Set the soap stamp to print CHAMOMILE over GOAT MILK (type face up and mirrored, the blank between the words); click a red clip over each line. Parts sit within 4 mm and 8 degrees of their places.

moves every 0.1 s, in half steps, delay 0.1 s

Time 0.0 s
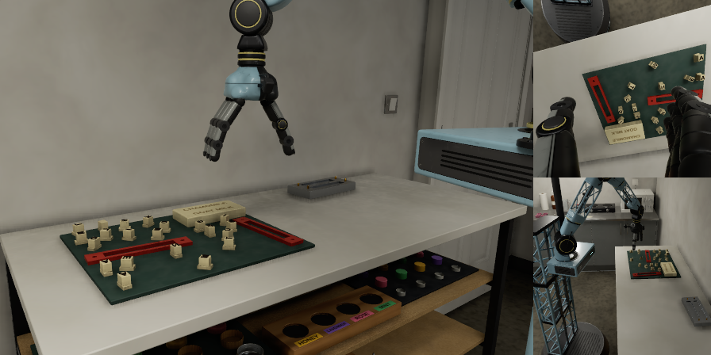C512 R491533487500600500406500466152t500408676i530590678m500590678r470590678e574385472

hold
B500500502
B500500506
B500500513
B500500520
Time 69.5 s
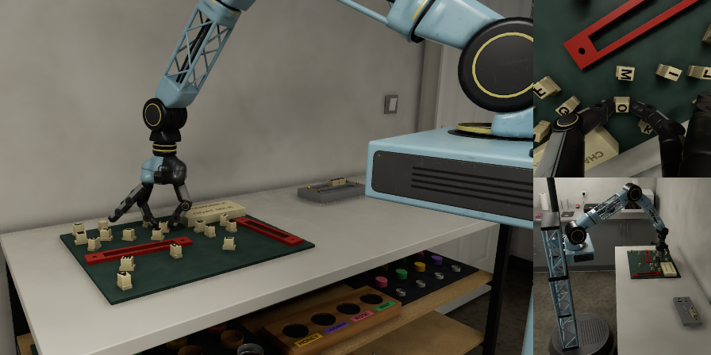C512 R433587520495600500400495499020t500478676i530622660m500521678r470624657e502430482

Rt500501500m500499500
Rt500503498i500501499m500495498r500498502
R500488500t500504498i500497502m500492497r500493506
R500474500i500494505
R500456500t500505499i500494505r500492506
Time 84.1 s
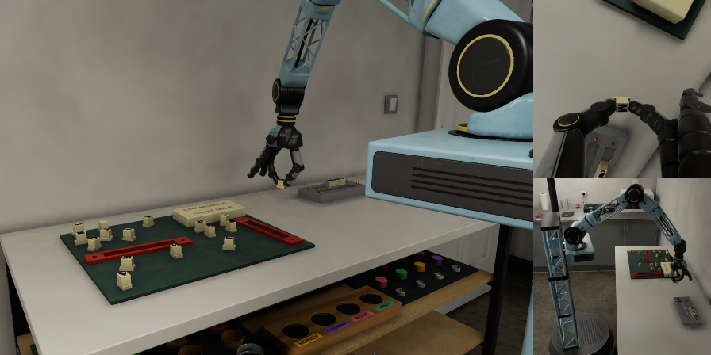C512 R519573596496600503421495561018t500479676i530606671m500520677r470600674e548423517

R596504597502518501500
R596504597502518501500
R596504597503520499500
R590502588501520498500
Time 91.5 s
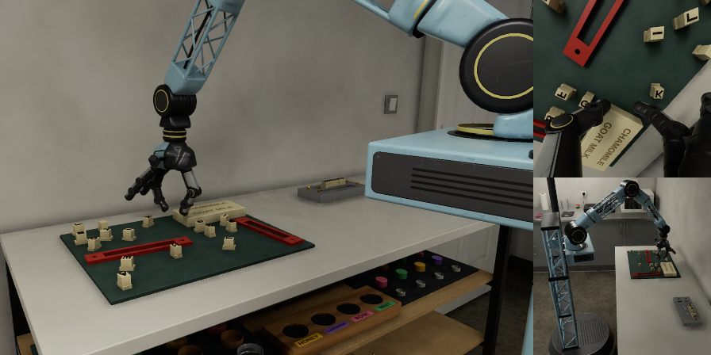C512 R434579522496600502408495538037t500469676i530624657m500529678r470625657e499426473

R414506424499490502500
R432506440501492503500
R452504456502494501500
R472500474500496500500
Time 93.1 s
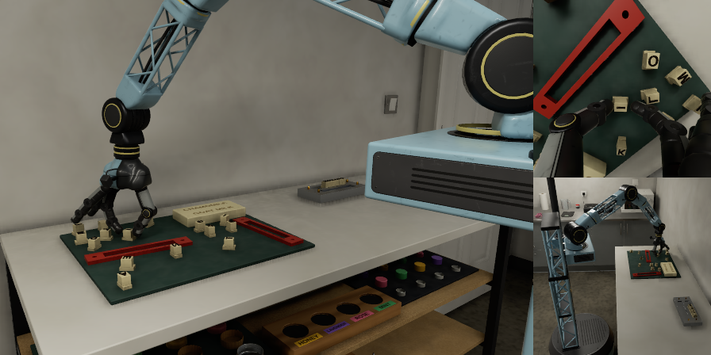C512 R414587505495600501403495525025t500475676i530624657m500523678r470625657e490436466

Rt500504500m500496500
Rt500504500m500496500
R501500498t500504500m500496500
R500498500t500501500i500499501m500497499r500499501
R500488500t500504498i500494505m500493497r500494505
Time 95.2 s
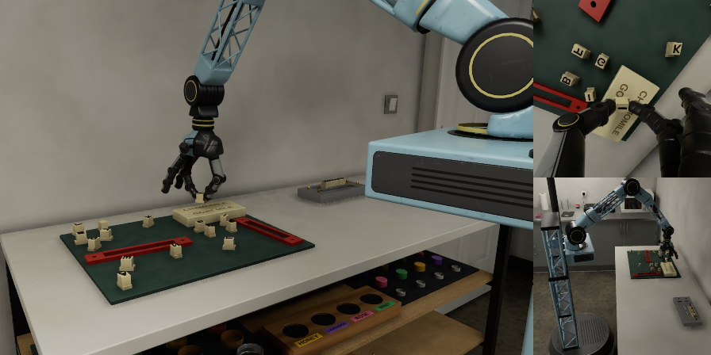C512 R460572547495600502411494546018t500478675i530600674m500519678r470600674e517418489

R600502588500514500500
R599500590500512500500
R602500589501512498500
R601502591501514498500
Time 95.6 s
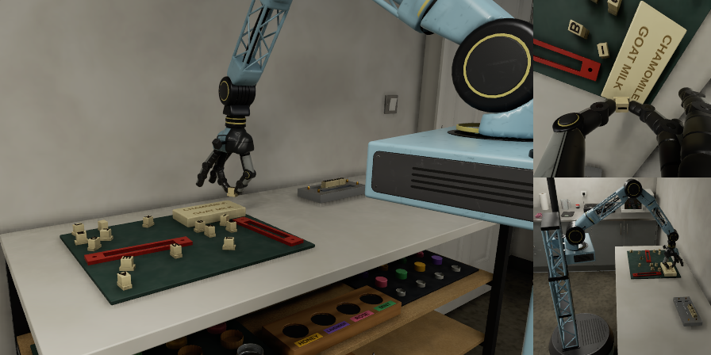C512 R481572566495600502416495554018t500478675i530600674m500519678r470600674e528419501

R599502590500514500500
R599502590502514501500
R602502589502514501500e547518545
R600502588500514500500
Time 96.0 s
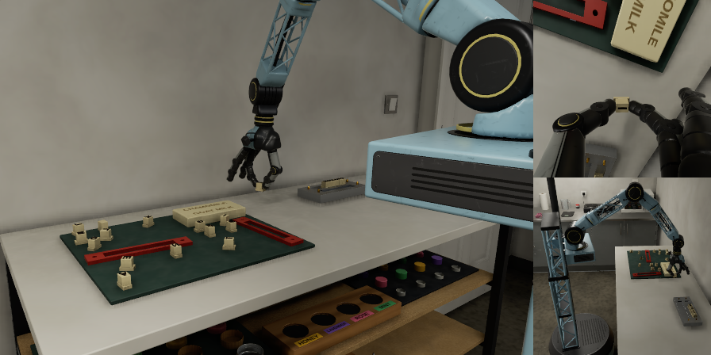C512 R501573585496600503422494563018t500478675i530600674m500519678r470600674e539422511

R600504588500514500500
R601504591501514498500
R601502591503514499500
R599502590502512501500
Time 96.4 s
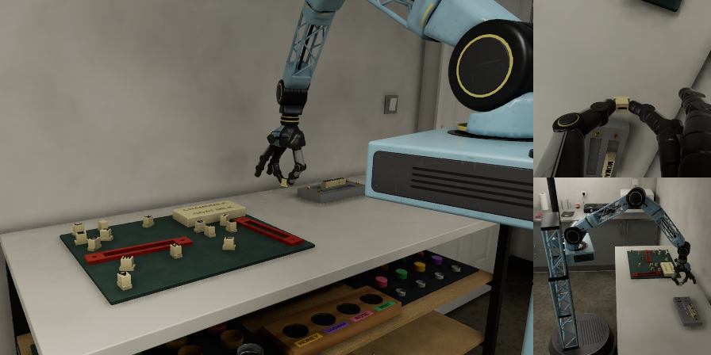C512 R522574604496600503429495570018t500478675i530600674m500519678r470600674e549428521

R598502587500512500500
R595502582500512500500
R583502574503512499500
R565502557503510499500
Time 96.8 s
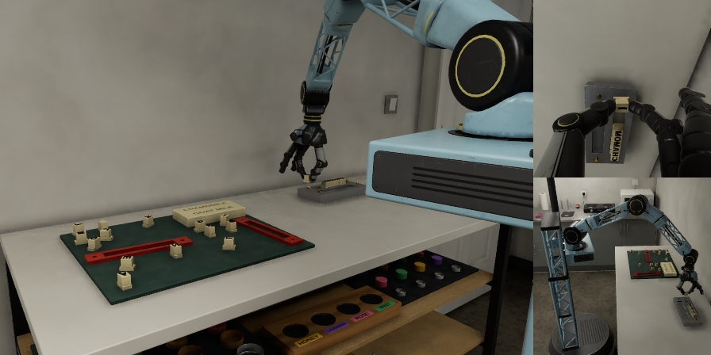C512 R542574622496600503435495576018t500478675i530600674m500519678r470600674e560436530

R547502541
R528500523500504500500
R514500512
R502510504
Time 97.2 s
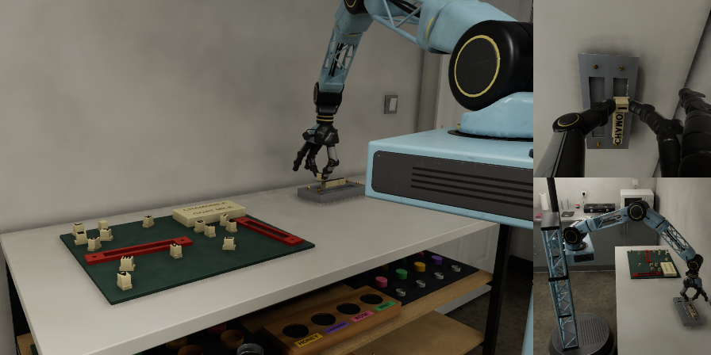C512 R551575630497600504439495579018t500478675i530600674m500519678r470600674e564440533

R498522499
R498526499
R500520500
hold
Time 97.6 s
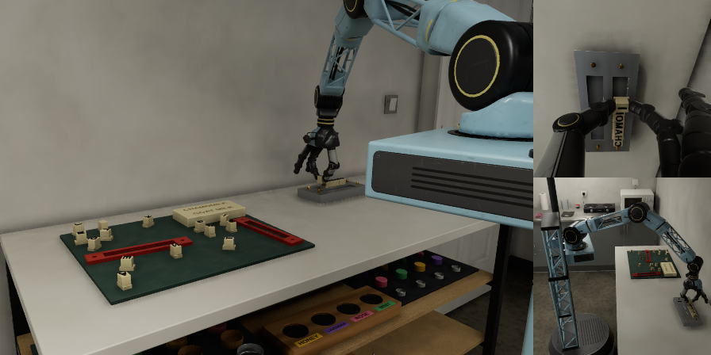C512 R551579630497600504439495579018t500478675i530600674m500519678r470600674e564443534

hold
hold
hold
hold
R502504497502502501500
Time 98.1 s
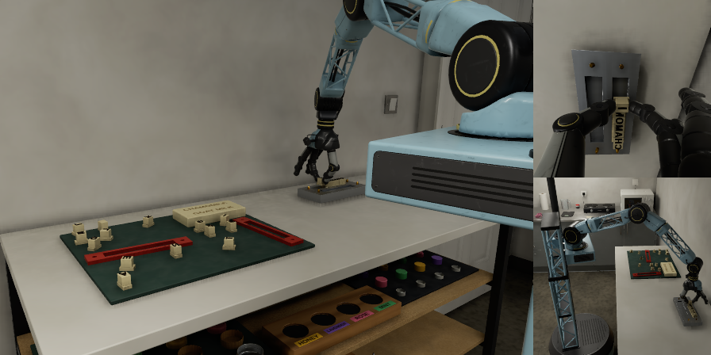C512 R551579630497600504439495579018t500478675i530600674m500519678r470600674e564443534

R505510496502504504500
R504510498502502504500
R502508501
R500508500
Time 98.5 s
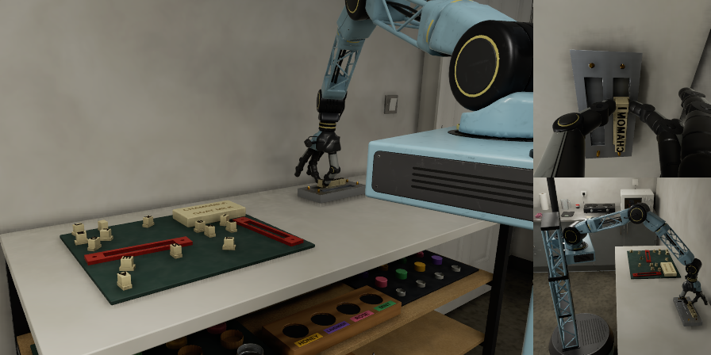C512 R551581630495600506440492580018t500478675i530600674m500519678r470600674e565443534

R503508499
R502510501
R502508501
R500504500
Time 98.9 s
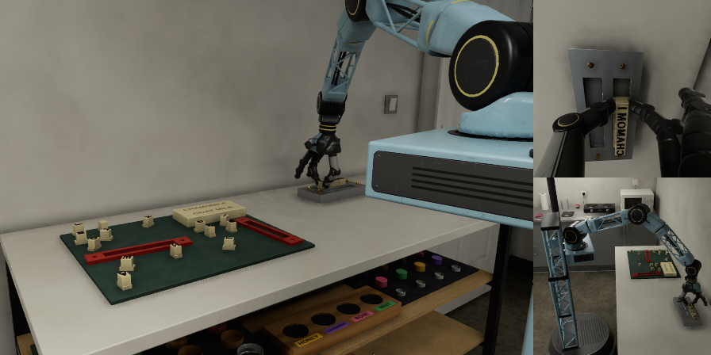C512 R551583630495600505440493580018t500478675i530600674m500519678r470600674e565444535

hold
hold
Rt500502500m500496499
Rt500499500m500499500
Rm500501500
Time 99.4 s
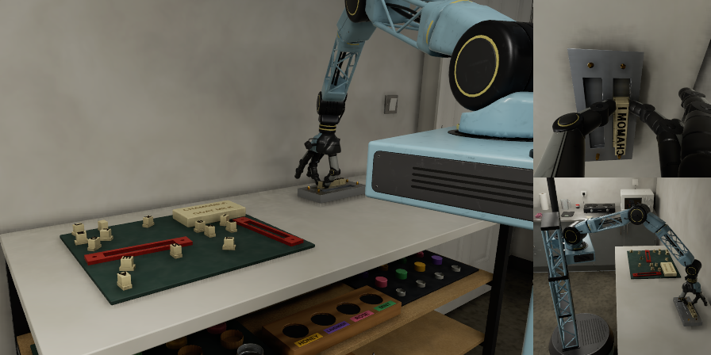C512 R551583630495600505440493580018t500478675i530600674m500520679r470600674e565444535

Rt500499500
Rt500498500m500501499
hold
Rt500493501i500502499m500505500r500502499
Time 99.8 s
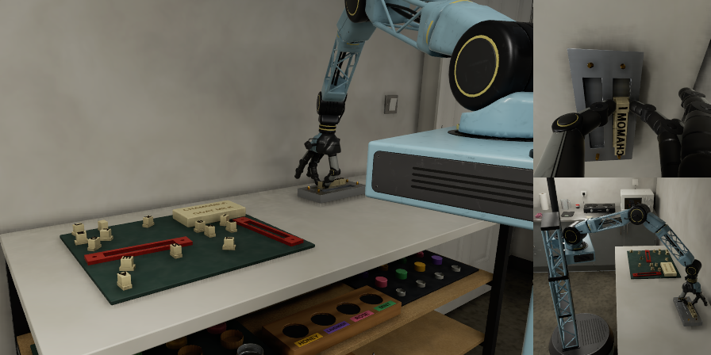C512 R551583630495600505440493580021t500478675i530600674m500522678r470600674e565444535

Rt500488501i500513492m500508500r500513492
Rt500486501i500516490m500506500r500516490
Rt500487501i500516489r500516489
Rt500490501i500512491r500512491
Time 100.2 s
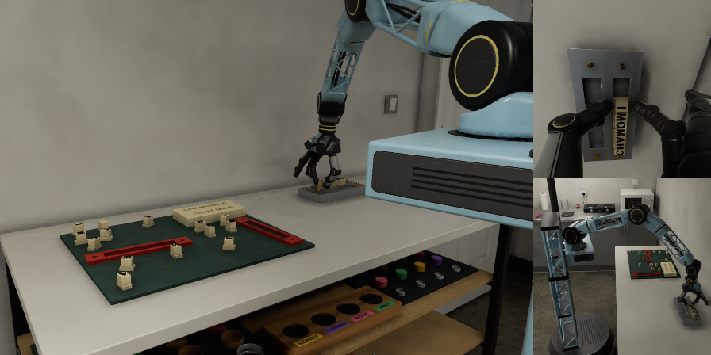C512 R551583630495600506440493580035t500470675i530614666m500528678r470613666e565444535

Rt500492502i500508493r500509493
R501498498t500495502
R500486500t500502501i500503498
R500474500t500505500r500501499
